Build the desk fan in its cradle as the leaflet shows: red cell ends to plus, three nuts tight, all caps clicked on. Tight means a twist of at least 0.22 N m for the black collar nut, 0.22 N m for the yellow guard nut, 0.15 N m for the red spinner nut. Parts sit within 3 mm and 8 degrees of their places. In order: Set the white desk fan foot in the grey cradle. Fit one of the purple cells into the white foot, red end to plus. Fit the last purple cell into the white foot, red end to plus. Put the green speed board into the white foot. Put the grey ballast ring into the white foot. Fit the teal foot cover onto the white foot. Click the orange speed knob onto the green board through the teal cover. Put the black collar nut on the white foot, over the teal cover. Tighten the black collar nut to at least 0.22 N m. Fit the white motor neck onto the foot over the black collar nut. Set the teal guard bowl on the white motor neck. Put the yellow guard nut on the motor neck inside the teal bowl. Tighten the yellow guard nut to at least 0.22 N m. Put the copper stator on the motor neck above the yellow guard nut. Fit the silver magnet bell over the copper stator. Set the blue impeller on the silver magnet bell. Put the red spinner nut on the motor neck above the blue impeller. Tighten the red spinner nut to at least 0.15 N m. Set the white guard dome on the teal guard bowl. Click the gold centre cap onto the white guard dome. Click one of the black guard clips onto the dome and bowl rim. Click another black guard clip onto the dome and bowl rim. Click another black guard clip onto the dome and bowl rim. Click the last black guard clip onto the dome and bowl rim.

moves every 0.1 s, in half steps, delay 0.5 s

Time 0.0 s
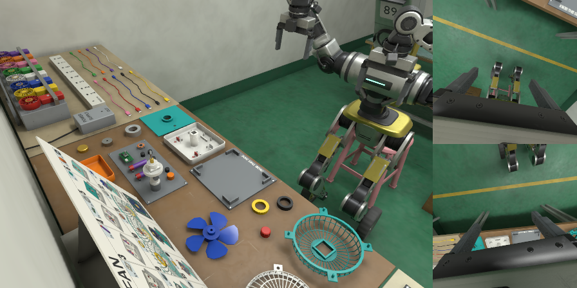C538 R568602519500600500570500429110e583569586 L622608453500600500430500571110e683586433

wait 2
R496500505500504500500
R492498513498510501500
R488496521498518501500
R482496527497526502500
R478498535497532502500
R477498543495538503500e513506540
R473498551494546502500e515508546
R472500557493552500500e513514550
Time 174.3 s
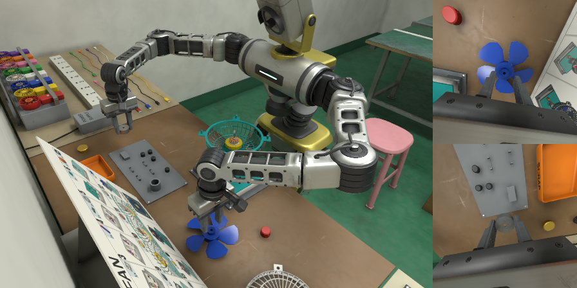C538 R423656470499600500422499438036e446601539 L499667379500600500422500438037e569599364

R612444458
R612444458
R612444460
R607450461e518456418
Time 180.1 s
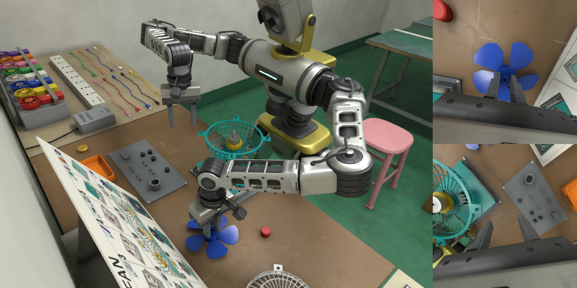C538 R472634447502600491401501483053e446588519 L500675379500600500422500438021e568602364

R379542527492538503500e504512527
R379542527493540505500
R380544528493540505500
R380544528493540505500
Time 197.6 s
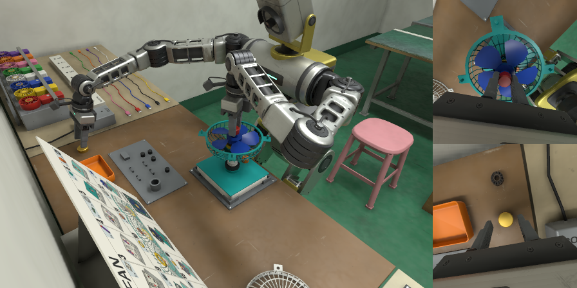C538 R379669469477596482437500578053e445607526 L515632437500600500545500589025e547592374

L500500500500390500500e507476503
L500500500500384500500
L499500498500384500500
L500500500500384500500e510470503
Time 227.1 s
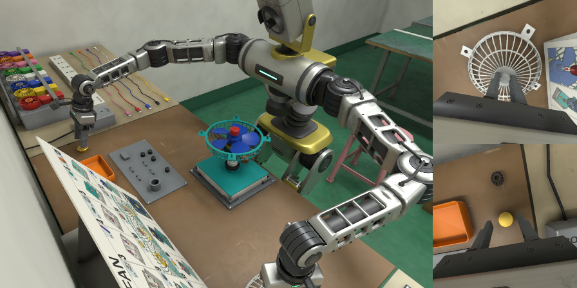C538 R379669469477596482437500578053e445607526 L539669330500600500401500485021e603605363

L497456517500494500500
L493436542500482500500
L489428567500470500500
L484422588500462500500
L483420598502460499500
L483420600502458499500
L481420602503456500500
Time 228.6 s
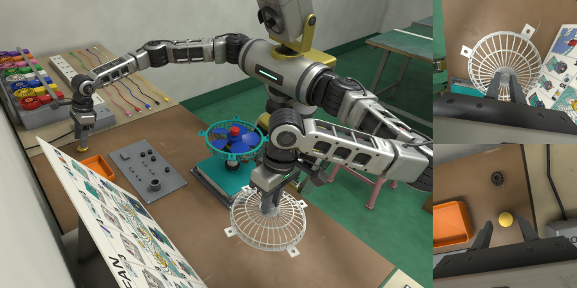C538 R379669469477596482437500578053e445607526 L533634367500600500424499435020e602595363

L477482624502448499500e420444525
L479492620503450500500e420446532
L480502614503452500500e422450538
L481510604501456502500e425456543
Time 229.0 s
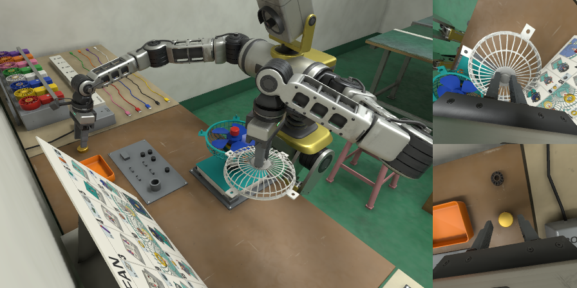C538 R379669469477596482437500578053e445607526 L528618392500600499453499412020e590585363

L484518578500468500500e442470536
L490518549502480499500
L496512522503490500500
L499504508
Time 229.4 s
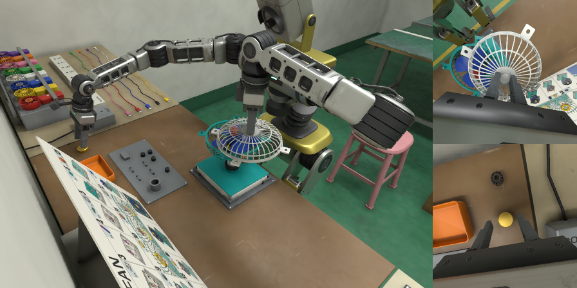C538 R379669469477596482437500578053e445607526 L523614418500600499490499401020e573573368

hold
hold
hold
L488510504
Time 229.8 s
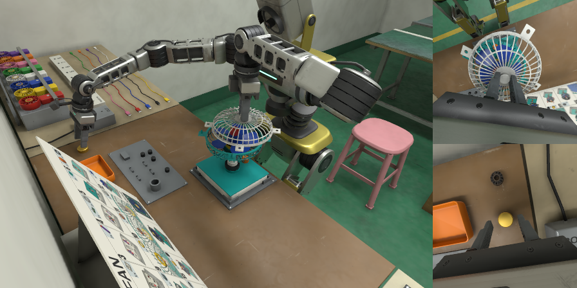C538 R379670469477596482437500578053e445607526 L520616434500600499514499401020e561566376

L477520509500498500500
L477522509
L483520507
L491512504
hold
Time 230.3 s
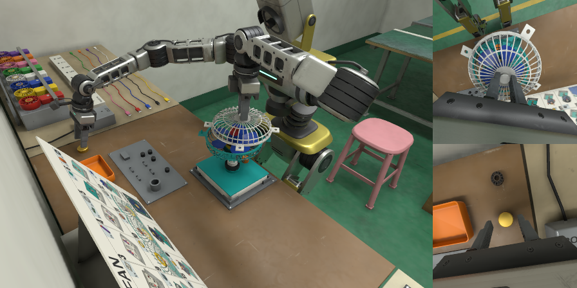C538 R379669469477596482437500578053e445607526 L520617436500600500515500401020e561566376

hold
hold
hold
hold
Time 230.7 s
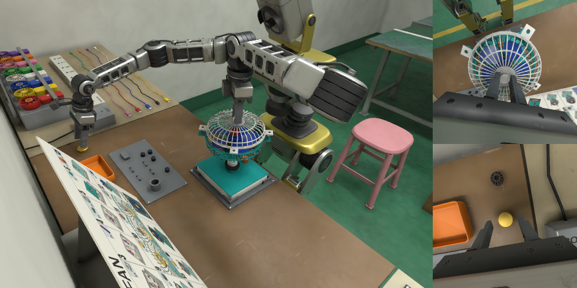C538 R379669469477596482437500578053e445607526 L516621437500600500516500401020e556567377

L500502500
L500506500
L500510500
L500510500
L500510500
L500510500
L502508499
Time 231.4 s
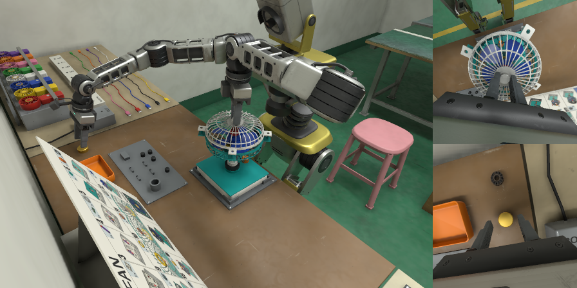C538 R379669469477596482437500578053e445607526 L516622437500600500516500401020e556567377

L500506500
L500504500
L500504500
L500504500
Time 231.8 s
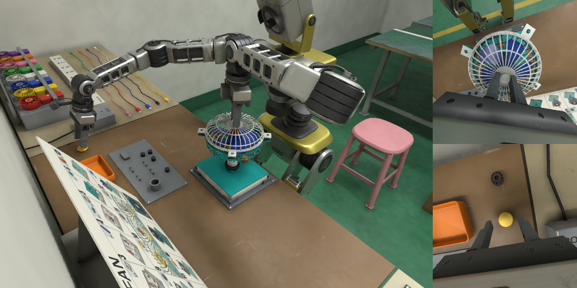C538 R379669469477596482437500578053e445607526 L516624437500600500516500401020e555568377

hold
hold
L500500500500500500514
R500502500500500500493 L500498500500500500509
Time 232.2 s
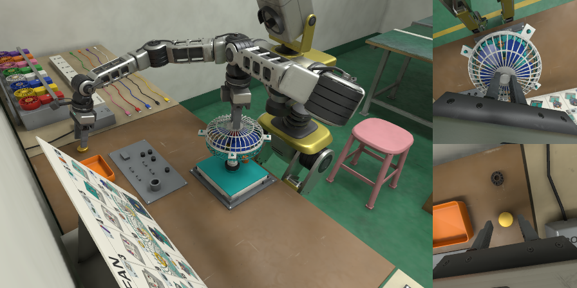C538 R379669469477596482437500578053e445607526 L516625437500600500516500401020e555569377

R500508500 L499478498
R500518500 L495458493500504500500
R500524500 L483452476500516500500
R499528498 L470462458500530500500
R500528500 L460482443500540500500
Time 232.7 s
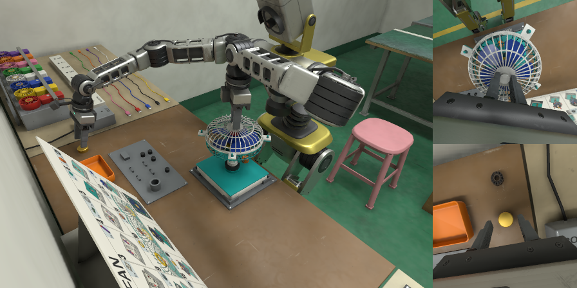C538 R379669469477596482437500578053e445607526 L516626437500600500516500401020e555569377

R500526500 L451504434500544500500
R498514501 L446528428500550500500
R500506500500500500460 L443550423499552498500
R500500500498500501460 L448572427498550501500e497546485
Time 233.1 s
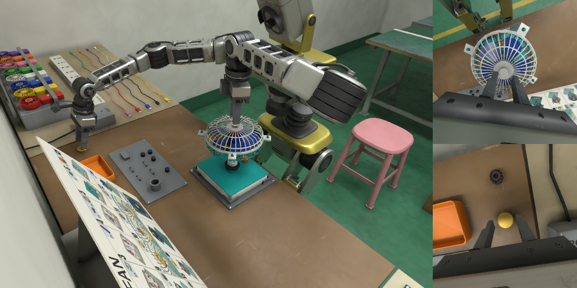C538 R379672469477596482437500578046e445609525 L515620436500600500514500401029e557567377

R500500500500500500463 L455586436498544501500e500546486
L458598444498540501500
R500500500500500500500 L459606446500538500500
L460610447500538500500
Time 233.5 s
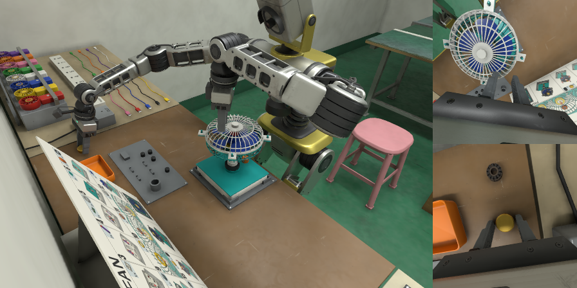C538 R379678469477596482437500578046e445611524 L504619422500600500479500402029e557574373

L461608449500536503500
L465598454500532503500
L471584462498528501500
L480564475498520501500
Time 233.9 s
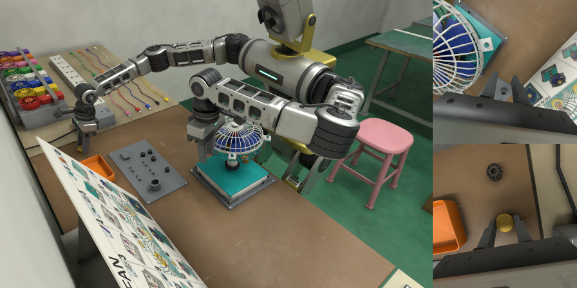C538 R379678469477596482437500578037e445611524 L495633409500600500452500413029e556585370

L488544486500510503500
L495522493501504502500
hold
L498500501
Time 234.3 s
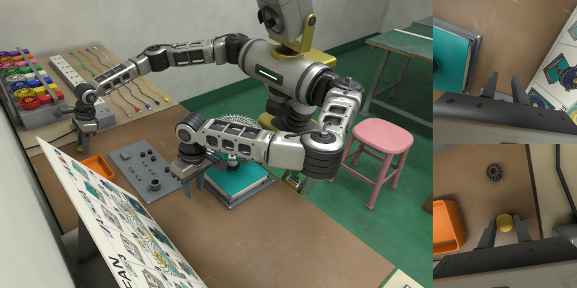C538 R379678469477596482437500578037e445611525 L486658396501600500428501430029e553597370

hold
hold
hold
R510482497500498500500
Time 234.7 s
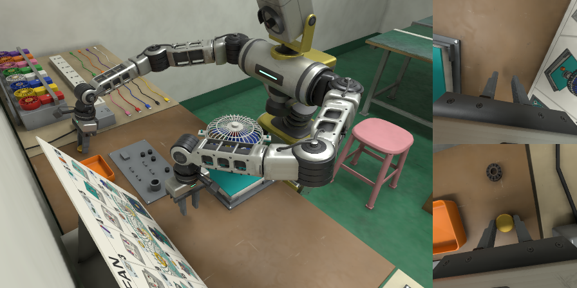C538 R379678469477596482437500578037e445611525 L484668392500600500422500438029e551603371

R525464494500496500500
R557452487500490500500
R587450478500486500500
R608446473500482500500e506466557
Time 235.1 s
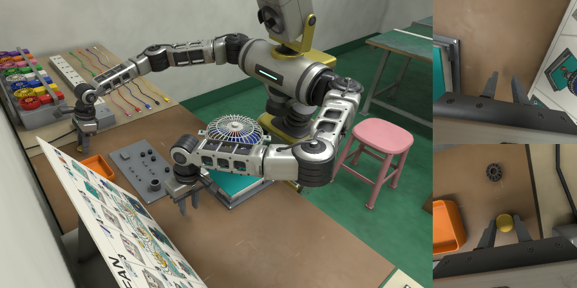C538 R379678469477596482437500578037e445611525 L483669393500600500422500438029e551603371

R617446471500480497500
R620446472500480497500
R620444472500480497500
R620444472500480497500
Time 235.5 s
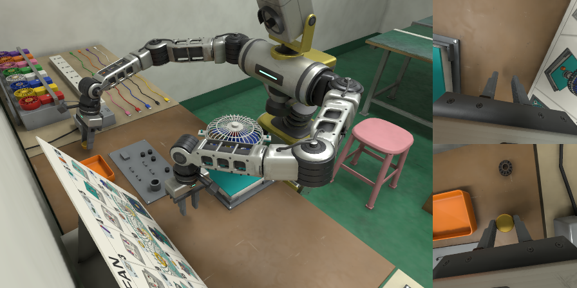C538 R387670467478595481434500575037e445608530 L483669393500600500422500438029e551603371

R618444470500480497500
R618444470500480500500
R618444470500480500500
R618444470500480497500e495466469
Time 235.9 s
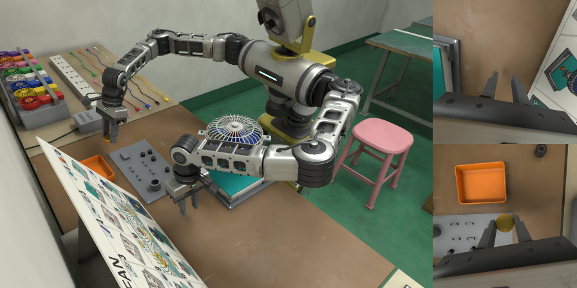C538 R409660461480595478425499566037e446602540 L483668393500600500422500438029e551603371

R618444470500480497500
R620446469502480499500
R620446472500480500500
R620444472500480500500
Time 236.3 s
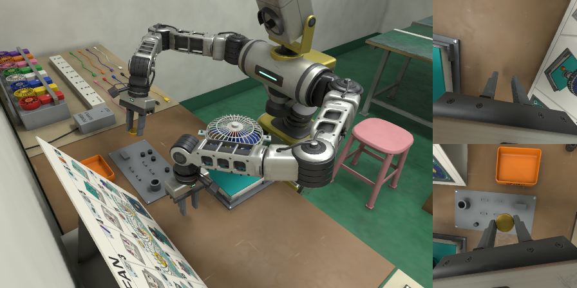C538 R437647455483595475415499553037e447598541 L483668393500600500422500438029e551603371

R617446471500480497500
R608454473500482497500
R599460477500484500500
R599466477500484500500e525456424
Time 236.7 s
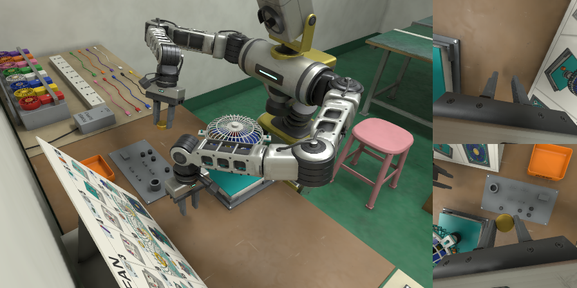C538 R462635449488596473409499541037e446591533 L483669393500600500422500438029e551603371

R605472475499482498500e531458422
R600482476499482498500
R588492479499486498500
R564506484502490499500
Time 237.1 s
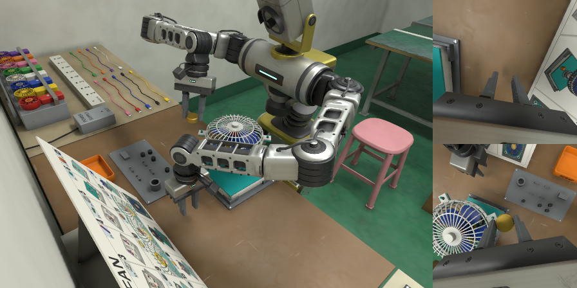C538 R486624444492596472404500528037e447583518 L483669393500600500422500438029e551603371

R544514489500492500500
R523512494
hold
hold
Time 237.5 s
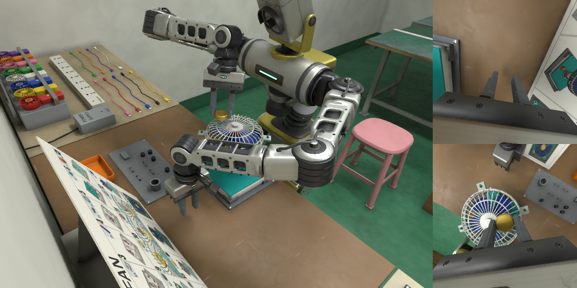C538 R507619439495596471401500516037e453574502 L483668393500600500422500438029e551603371

hold
R500502500
R500506500
R500508500
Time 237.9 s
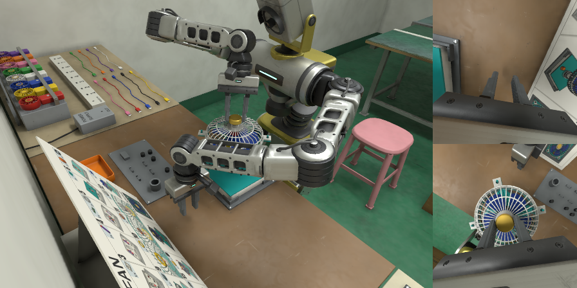C538 R515621437496596471401500511037e457572493 L483668393500600500422500438029e551603371

R500510500
R500512500
R500512500
R500510500
R500508500
